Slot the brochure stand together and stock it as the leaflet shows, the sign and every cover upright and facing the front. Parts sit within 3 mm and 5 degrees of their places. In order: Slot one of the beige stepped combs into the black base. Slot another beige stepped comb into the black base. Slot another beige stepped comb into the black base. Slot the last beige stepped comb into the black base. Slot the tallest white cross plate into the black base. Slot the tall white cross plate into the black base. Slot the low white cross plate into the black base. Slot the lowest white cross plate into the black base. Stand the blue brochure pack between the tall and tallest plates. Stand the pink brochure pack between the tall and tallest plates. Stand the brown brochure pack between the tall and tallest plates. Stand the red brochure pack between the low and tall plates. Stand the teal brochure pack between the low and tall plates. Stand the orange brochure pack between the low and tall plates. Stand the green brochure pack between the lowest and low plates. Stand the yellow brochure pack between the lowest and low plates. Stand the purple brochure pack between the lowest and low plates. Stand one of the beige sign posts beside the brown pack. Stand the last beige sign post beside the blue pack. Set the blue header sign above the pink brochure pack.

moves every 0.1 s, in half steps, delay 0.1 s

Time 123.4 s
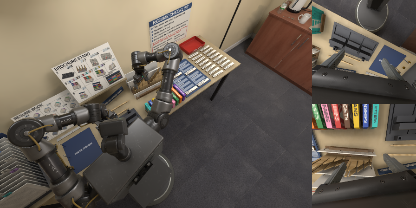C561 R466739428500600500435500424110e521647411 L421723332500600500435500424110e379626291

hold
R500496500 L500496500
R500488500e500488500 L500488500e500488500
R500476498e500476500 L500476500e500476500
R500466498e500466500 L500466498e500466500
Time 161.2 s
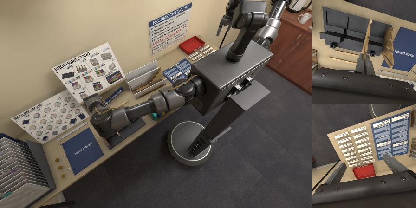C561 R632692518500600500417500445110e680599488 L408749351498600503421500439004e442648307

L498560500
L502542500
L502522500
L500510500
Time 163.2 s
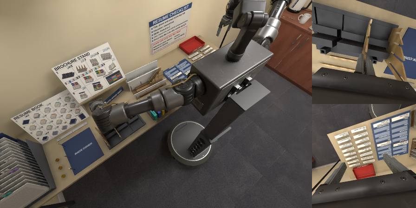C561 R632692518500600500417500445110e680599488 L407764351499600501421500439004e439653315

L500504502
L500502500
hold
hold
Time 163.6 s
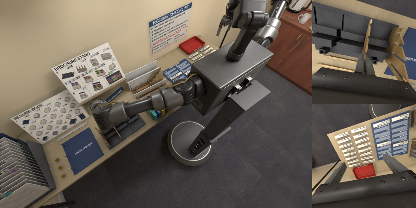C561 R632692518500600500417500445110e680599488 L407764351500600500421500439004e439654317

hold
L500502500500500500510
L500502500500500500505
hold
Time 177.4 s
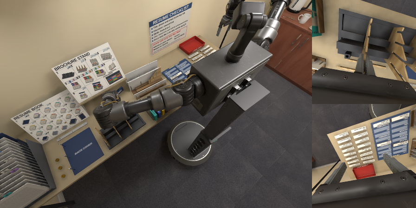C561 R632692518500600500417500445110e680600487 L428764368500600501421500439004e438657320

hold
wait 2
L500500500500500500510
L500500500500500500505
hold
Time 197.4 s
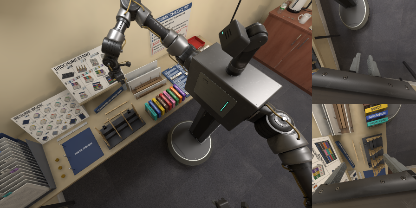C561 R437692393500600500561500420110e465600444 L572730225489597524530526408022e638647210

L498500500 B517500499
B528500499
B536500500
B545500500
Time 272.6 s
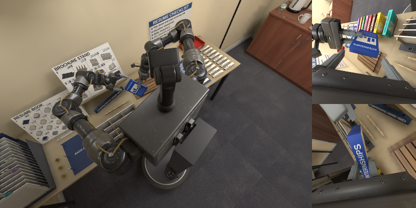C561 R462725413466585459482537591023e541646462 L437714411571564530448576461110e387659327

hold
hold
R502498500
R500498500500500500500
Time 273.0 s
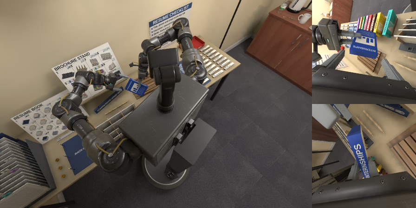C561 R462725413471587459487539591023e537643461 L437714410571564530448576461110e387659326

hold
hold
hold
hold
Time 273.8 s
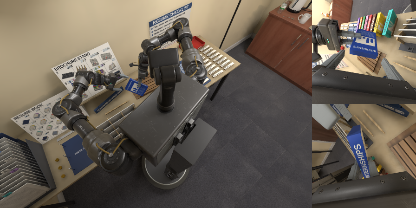C561 R462725413471587459488539591023e537643461 L437714411571564530448576461110e387659326

L508476501512510479500
L512462501519514468500
L514456501521516464500
L512460499519516464500
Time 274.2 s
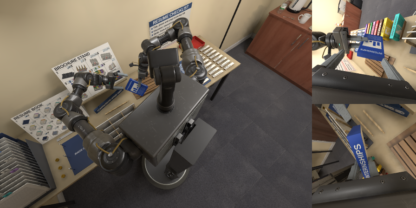C561 R462725413471587459488539591023e537643461 L439708411583547529460588474110e388661326

L508470499514512473500
L504484500507506483500
hold
hold
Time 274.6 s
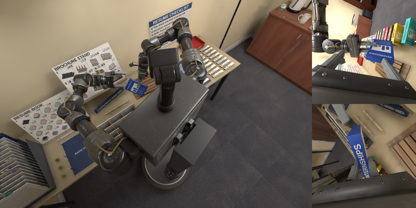C561 R462725414471587459488539591023e537643461 L441703411592529526474595484110e390664328

hold
R502492500504498498500
R506480501507496493500 L502498500
R510458503519490484500
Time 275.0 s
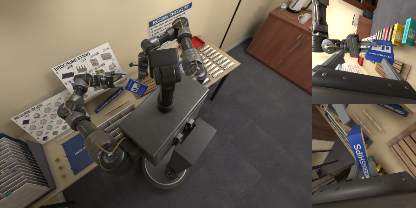C561 R462724414473588461487537592023e536642461 L441703411592529526474595484110e390664328

R517436507530486475500e440412483
R519424508536484473500e429396470
R517426511536484475500e433402463
R513444509527488482500
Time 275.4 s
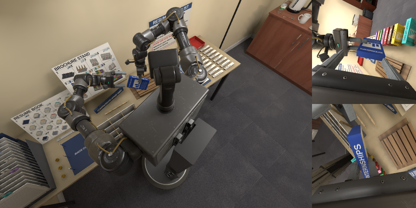C561 R466711416492598480482519597023e525626458 L441703411592529526474595484110e390665328

R509470507515494489500
R506488505 L502502502
hold
hold
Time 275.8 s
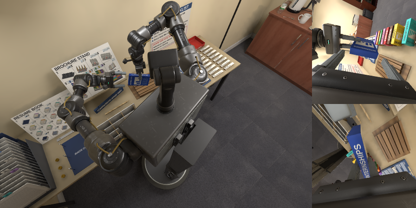C561 R467705417500599489479511597023e518616453 L441703411592529526474595484110e390665328

hold
hold
hold
L510502503
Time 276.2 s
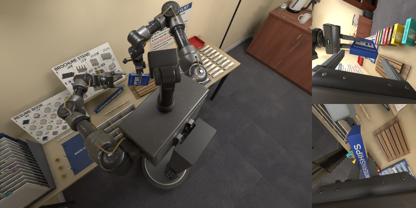C561 R467705417500599489479511597023e518616453 L441703411592529526474595484110e390665328

L525506508
L539512511500502500500
L545514512
L539510511
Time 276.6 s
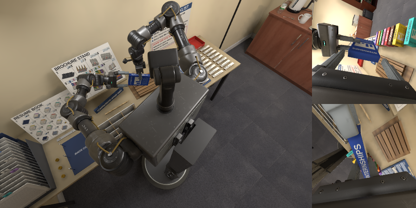C561 R467705417500599489479511597023e518616453 L447705413592529525474595484110e392666329

L527506506
L510502501
L502500500502500500460
R500498498 L500500500502500500460
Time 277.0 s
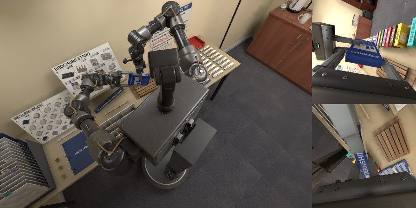C561 R467705417500599489479511597023e518616453 L452706414592529525474595484110e394669331

L500500498500500500460
L500500498500500500460
L500498500500500500490
L500498500500500500490
R500500500500500500520 L500500498500500500490
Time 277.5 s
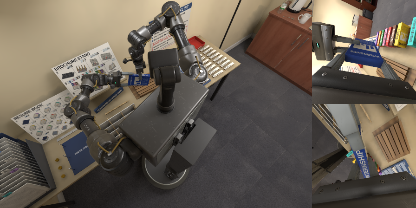C561 R467705417499599489479511597023e518616453 L452706414592529526474595485095e394669331

hold
hold
L500496500500500498500
R502496498
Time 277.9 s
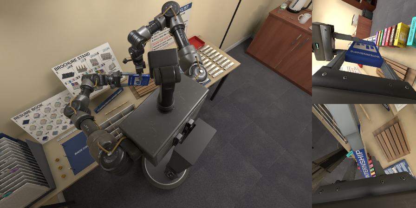C561 R467705417499599489479511597043e518616453 L452706414592530525474595484095e394669331

R506484498 L498498494500500500500
R516468499 L491500487500498506500
R538446499 L477502468497494516500e460490459
R556432497 L463504447494492525500e445478438
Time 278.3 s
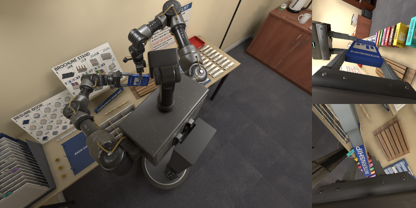C561 R469701417499599489479511597043e520614453 L451707413591532526472595484095e392669329

R566440493 L450504424493490535500e437474423
R564456493e564464495 L438506407490488543500e437462413
R544474494e545468490 L430508401488488545500e445450414
R524488498500500498486e525478492 L425508400486486545500e453444422
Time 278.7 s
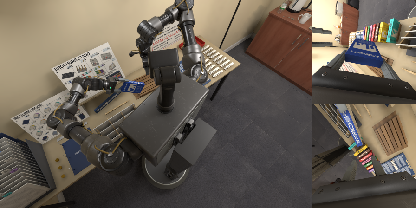C561 R481689416499599489479510597043e535606453 L440708398577556530450583475094e380663314

R512502499500502498500 L426508402484486546500e464442429
R508514501502506498500 L424508402482486546500e471440442
R518538503502516496500 L425506400480486544500e480442448
R532562503501524494500 L427506398478486544500e486440457
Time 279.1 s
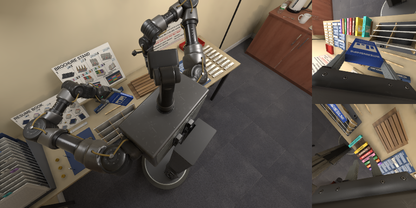C561 R485689416500599490482510598029e538604452 L424710376548583529428556460094e371650298

R542584503503534492500 L427502400478488544500e493428466
R550604504505542490500 L425504400478488544500e500412472
R550610504503544488500 L430502407477486540500e509406485
R552610502501546488500 L439504421479488534500e516412499
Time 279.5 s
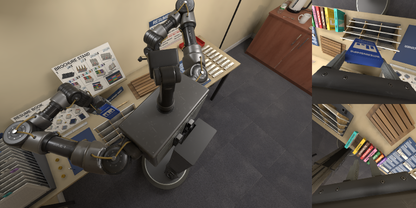C561 R494707417504600492506508599029e536615457 L408711354515597518419523446094e369635289

R552608502501546488500 L456514451486492523500e515440509
R554610502501544488500 L468524479491496513500e507480511
R552612502501544488500 L480524496495498506500
R550610502499546490500e535600509 L488516503
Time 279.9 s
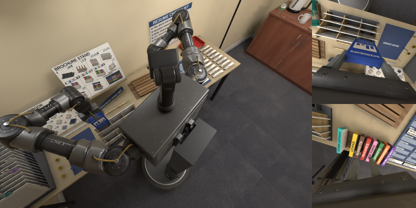C561 R505731417511599490540505591029e536633461 L397715342496600508421501439095e371623289

R552608502497546490500e548598502 L496508504
R550604500497542490500e552592498
R544590500497536492500e548578492
R538574499497530492500e540558493
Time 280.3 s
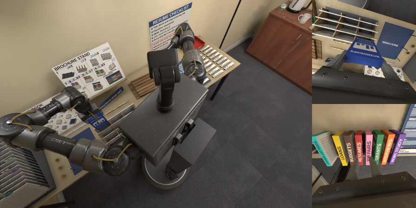C561 R516755417515598484569502573029e545654461 L396717343495600507421500439095e371624291

R522544500498520496500
R508520499498510498500
R502506498500504500500
R500502498
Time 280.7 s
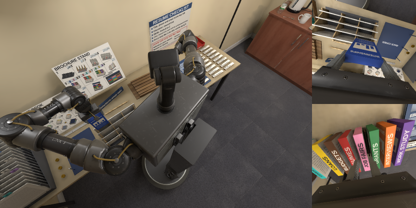C561 R522766417516596479580500561029e550663460 L396717343494600507421500439095e371624291

hold
hold
hold
hold
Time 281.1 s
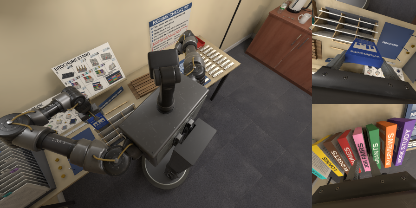C561 R522767417515597479580500560029e551663460 L396717343494600507421500439095e371624291

hold
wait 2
L502496498
hold
hold
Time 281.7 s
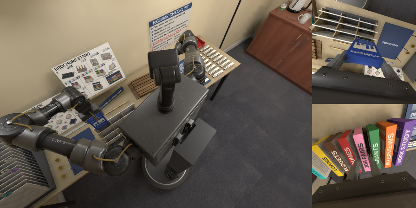C561 R522767417515597479580500560029e551663460 L396717343494600507421500439095e371624291

L500498500
hold
R502506498 L500502500
R504516496 L498508502
R505528492 L498518502498500498500
R509542489 L498528500
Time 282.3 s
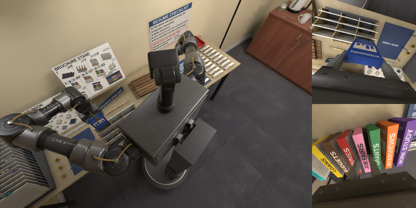C561 R522769417515597479580500560029e550664460 L396718343495600507421500439095e371625291

R507544491 L500540500
R505532494 L500552500
R504518496 L500560500
L502562498e497544508
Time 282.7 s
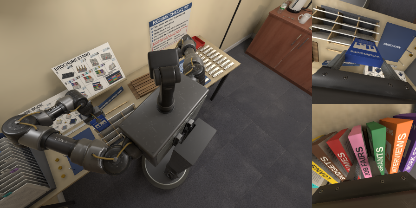C561 R523777415515597479580500560029e549670459 L395729343495600506421500439095e370632293

L502560498e499538510
L502552500
L500538500
L500522498
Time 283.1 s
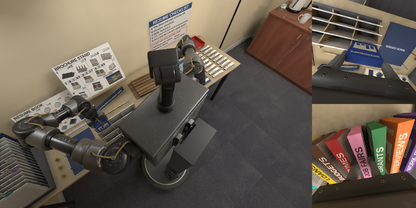C561 R523777415515597479580500560029e549670458 L396741343495600506421500439095e370641295

hold
L502500500
R500500498500500500470 L502498500
hold
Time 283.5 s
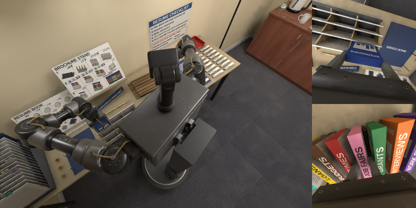C561 R523777415515597479580500560029e549670458 L396743343495600506421500439095e370643295

R500500500
hold
hold
hold
L500498500500500500510
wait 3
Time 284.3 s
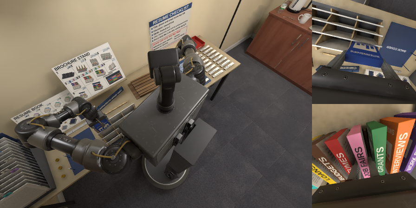C561 R523777415515597479580500560023e549670458 L396743343495600506421500439095e370643295

hold
hold
R500494500 L500494500
R500484500 L500484500
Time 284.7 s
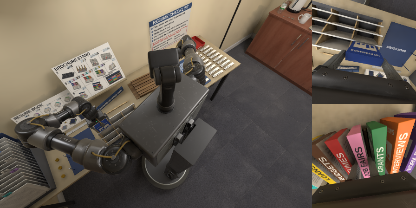C561 R523777415515597479580500560023e549670458 L396743343495600506421500439105e370643295

R500458500 L500460500
R502426500 L500430498
R500400498500498500500e513436513 L506416503502500498500
R498392498 L513422515505502492500
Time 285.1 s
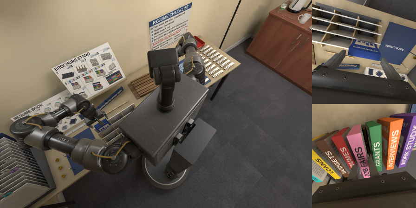C561 R523769415515597479580500560023e552665460 L395734343495600506421500439105e370637294

R486400499500492500500 L525440538510506481506e503464488
R468420503502482502500 L541462565516510471500
R444432505502468506500 L558474590521514460500
R422430506505456510500 L567476603524516450500
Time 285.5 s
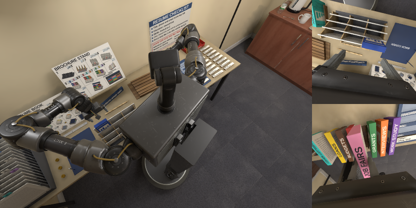C561 R520748415515597481576501566023e551652462 L401721351508599514419515443110e370630291

R406426506505448514500 L573472610526516446500
R400422504503444516500e419432493 L575470608525516444500e505554532
R402422504501444516500e426412484 L575468606523516444500e512556547
R402420504499444516500e436412479 L575466608523516444500e519562559
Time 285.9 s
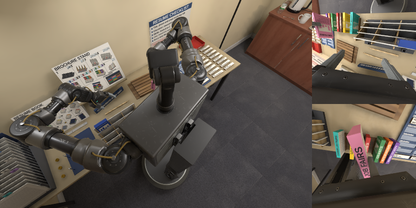C561 R502732416512599489546504589023e535640461 L416715374547584526427554458110e371640297

R404422504499444514500 L573466606519514444500
R402422504497444516500 L571466605517514444500
R412430503495450514500 L564470593516514449500
R424438502495458512500 L555474580512512455500
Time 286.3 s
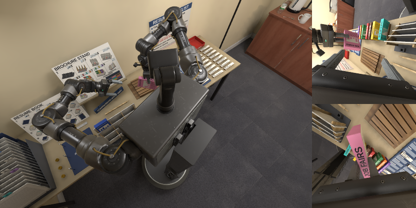C561 R480715417504600492504508600023e523624457 L432707397579554529452584475110e377653312

R446454500497468508500 L541480557507508467500
R470472498499482506500 L525488530504504482500
R488488499 L511494511503500492500
R496494498500498502500
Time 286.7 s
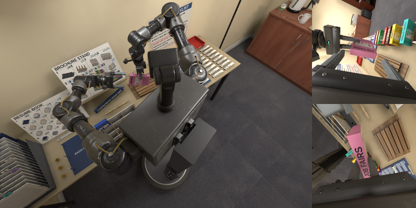C561 R468705417500599489480510597023e518618454 L441703410592530526473595484110e387661325

hold
L500500500
hold
hold
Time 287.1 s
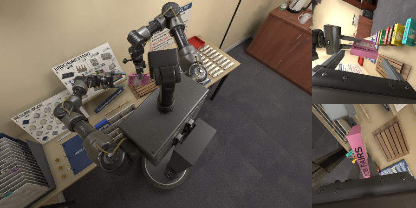C561 R467705417500599490479510597023e518618454 L441703411592529526474595484110e387662326

hold
hold
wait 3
L500502500
hold
